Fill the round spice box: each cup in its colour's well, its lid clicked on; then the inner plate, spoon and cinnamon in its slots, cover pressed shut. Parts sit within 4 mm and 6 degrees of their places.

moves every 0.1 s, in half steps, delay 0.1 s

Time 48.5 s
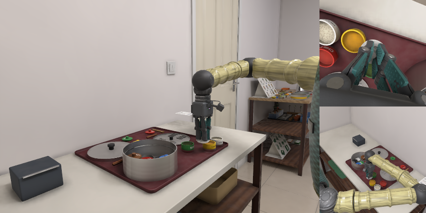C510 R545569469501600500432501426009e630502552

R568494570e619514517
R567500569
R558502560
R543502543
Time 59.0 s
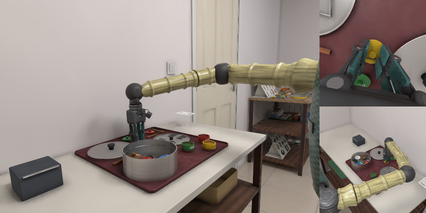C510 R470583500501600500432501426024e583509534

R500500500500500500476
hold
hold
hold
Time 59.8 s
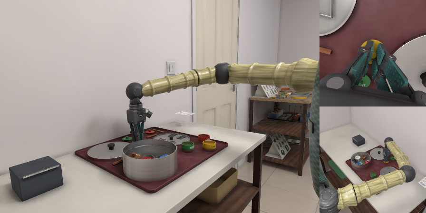C510 R470582500501600500432501426009e583508534

R553468481
R577476475e561490534
R592484472e569494536
R597490470e570492534
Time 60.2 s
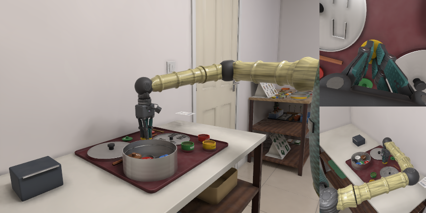C510 R486576495500600501432500426009e595505541

R597488470e568494530
R597488470e563496526
R597488470e565496525
R597488470
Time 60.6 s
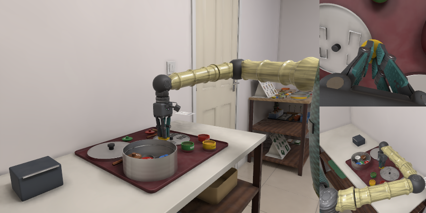C510 R507574488500600501432500426009e610504547

R596488468
R599490469
R597490470e566502518
R597490470e561504513
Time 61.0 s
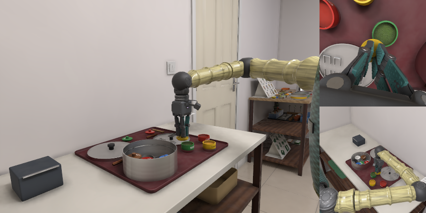C510 R528571482500600501432500426009e625503551

R595492470e560502511
R587490472e557502511
R575492474499502498500
R553496481
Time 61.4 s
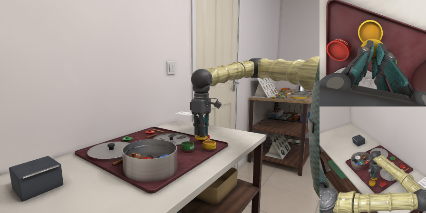C510 R547569476500600501432500427009e637503554

R533498490
R515498494
hold
hold
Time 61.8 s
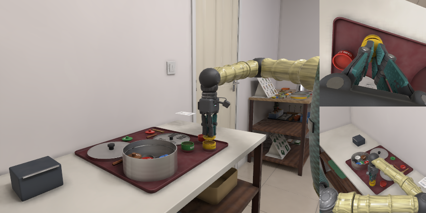C510 R551569474501600500432501427009e640503554

hold
hold
R500510500
R500524500
R500532500
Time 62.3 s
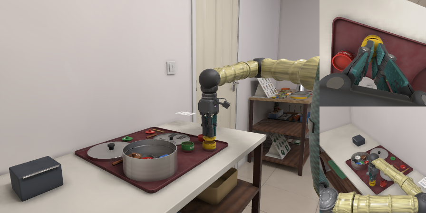C510 R551571474501600500432501427009e640503554

R499532498
R499530498
R499528498
R499528498
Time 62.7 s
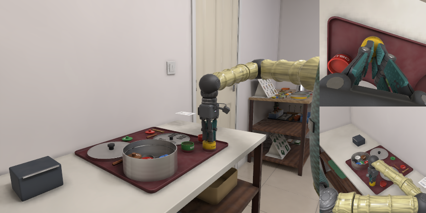C510 R551575474500600501432501427009e639505554

hold
hold
R500518500
R499504498
R496482497
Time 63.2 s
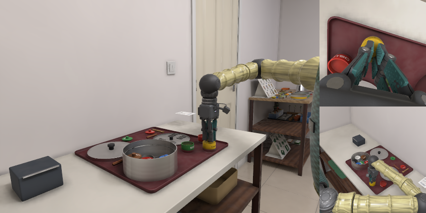C510 R551575474500600501432501427009e639505554

R490456494e489488497
R476444485
R458450477
R437458465
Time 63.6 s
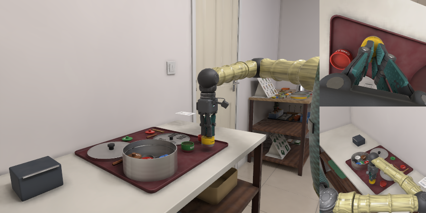C510 R549568473501600500432500427009e637502553

R424466458
R418470455
R415470454e406484470
R415470454
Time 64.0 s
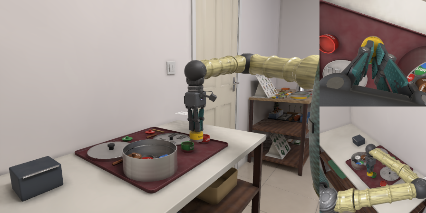C510 R531559464501600500432501427009e612495547

R415474454
R412476453
R414480452
R423488457e428496461
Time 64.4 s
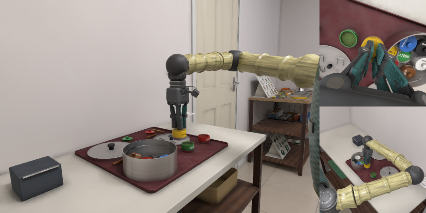C510 R514554455501600500432501427009e597492540

R434494465e439502464
R451500476
R472500485
R487500493
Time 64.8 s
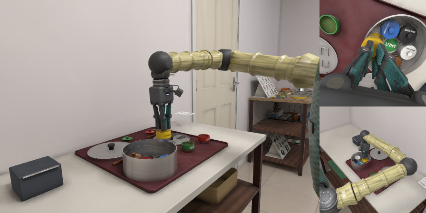C510 R499553447501600500432501427009e582491531

hold
hold
hold
hold
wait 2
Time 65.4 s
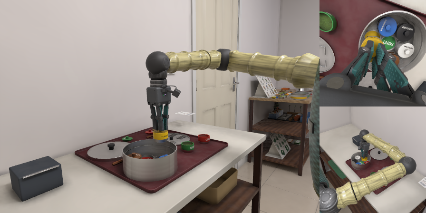C510 R498553446501600500432501427009e582491531

R503500501
hold
hold
hold
R499514498
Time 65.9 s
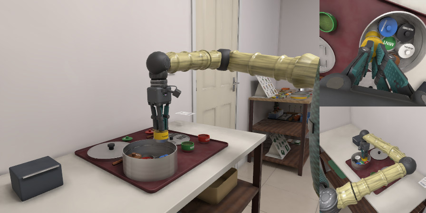C510 R498553447501600500432501427009e582491531

R500532500
R500556500
R500572500
R502570499e495540503
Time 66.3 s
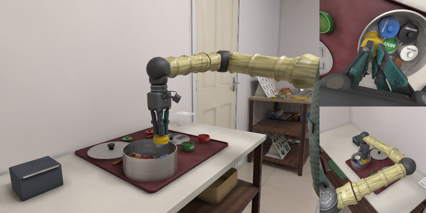C510 R498560447501600500432501427009e582494532

R499554498
R500540500
R500526500
R502514499
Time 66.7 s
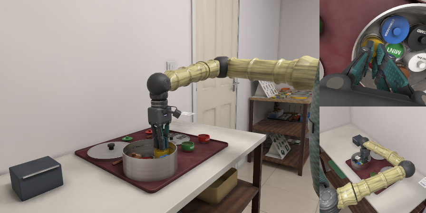C510 R498572447501600500432501427009e580500532

hold
hold
R500504500500498500510
R500504500500498500508
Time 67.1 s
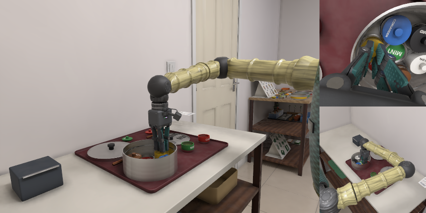C510 R498574447500600500432501427009e581501532

hold
hold
R501490497
R499478498
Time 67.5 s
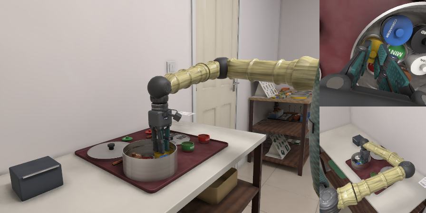C510 R498575447500600500432501426017e581501532

R497462504
R494448510
R483450527500500500513
R468470551e513492507
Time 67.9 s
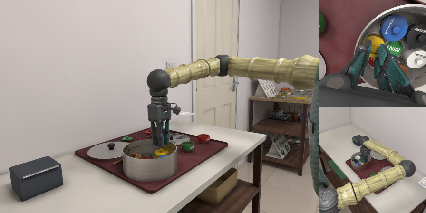C510 R498567448500600500432500426017e581497532

R456490571e511508508
R447498584e508512507
R443502589
R442508591
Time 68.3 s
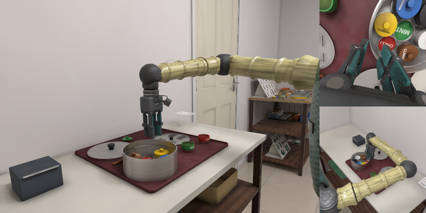C510 R487563465501600500432500426030e584498534

R442514591
R441518590
R443520589e488518495
R443520589e485520492
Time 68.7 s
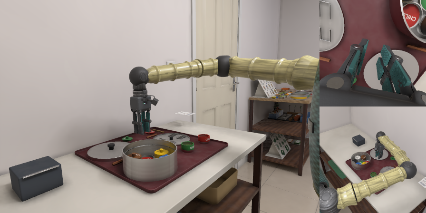C510 R476565482501600499432500426030e583499534

R442522591e481520490
R443520589
R445520585
R447520580
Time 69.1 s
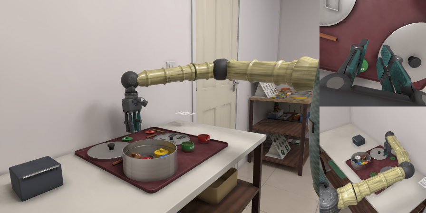C510 R462570504501600499432500426030e577504530

R458514563
R472508542
R484504522
R494502505
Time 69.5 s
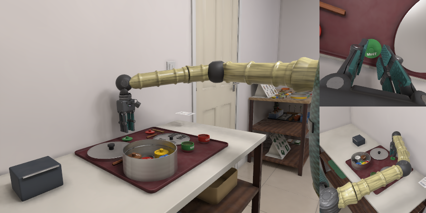C510 R455573516501600499432500426030e574506527

hold
hold
hold
R500510500502500499494
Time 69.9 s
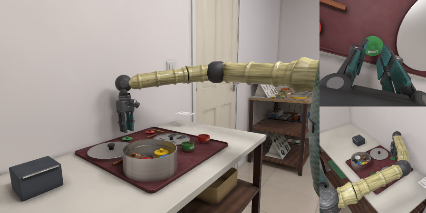C510 R454573517500600500432500426030e573506527

R499522498
R499536498
R500544500
R500536500
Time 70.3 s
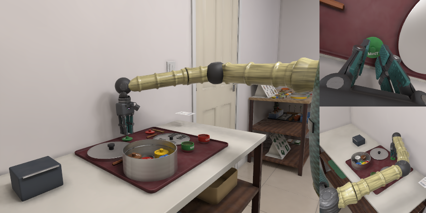C510 R454579517501600501432501426024e572509526

R499520498
hold
hold
R502502499500500500476
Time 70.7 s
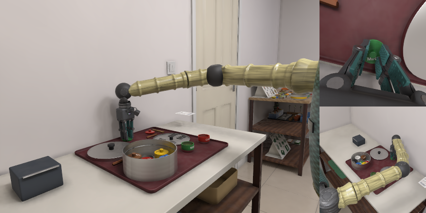C510 R454583517501600501432501426024e572511526

hold
hold
hold
R500498500
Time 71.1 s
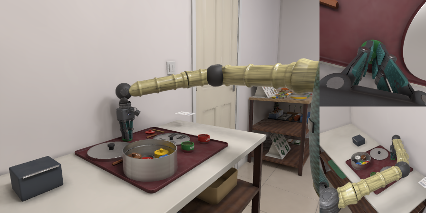C510 R454583517501600501432501426010e572511527

R502488499
R508478494
R526470482
R548468470e545484530
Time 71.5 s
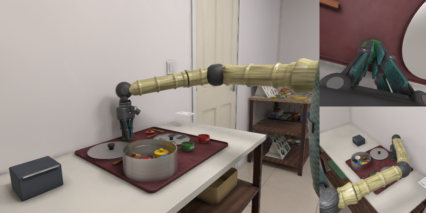C510 R456581516501600501432501426009e575508528

R569474459e559486539
R583482452e565492543
R586486448e563490539
R587488446
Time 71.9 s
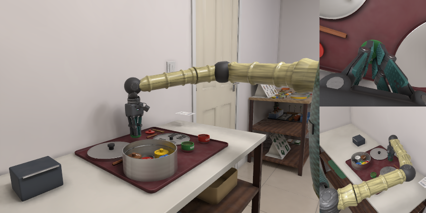C510 R471575507500600501432501426009e588505537

R588492447
R588488447
R588488447
R586488448e552496522
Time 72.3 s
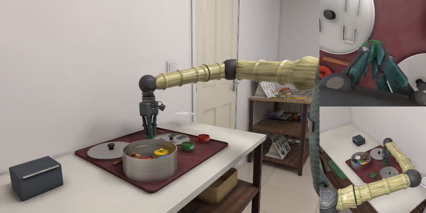C510 R490574496500600501432501426009e600503543

R586488448e549500520
R588490447
R588488447
R588490447
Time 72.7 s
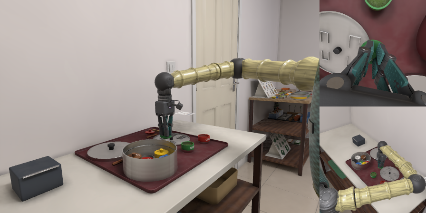C510 R506572486500600501432501426009e609502547

R580490451
R569492459e530502509
R548494470499502498500
R529498482
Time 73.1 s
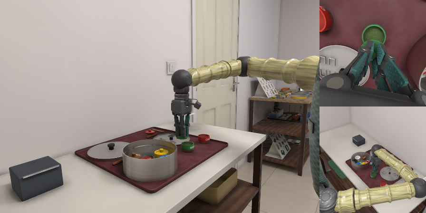C510 R525569475500600501432501426009e618501550

R511498492
hold
hold
R499500498
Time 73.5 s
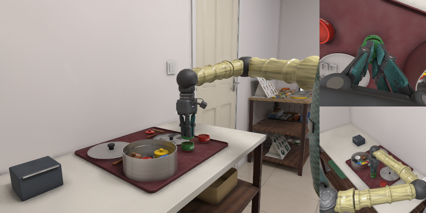C510 R527569474501600501432501427009e619501550

hold
hold
hold
R499500498
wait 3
R500514500
R500528500
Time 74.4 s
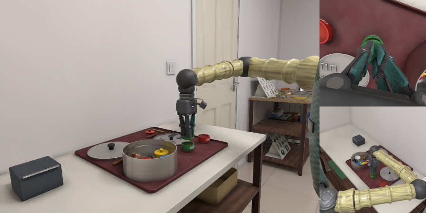C510 R527569473501600501432501427009e618501550

R499536498
R499536498
R500534500
R500530500
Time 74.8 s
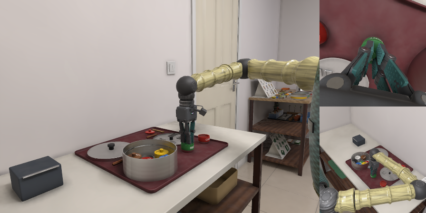C510 R527577473501600501432501427009e617503550

R500528500
hold
hold
R500518500
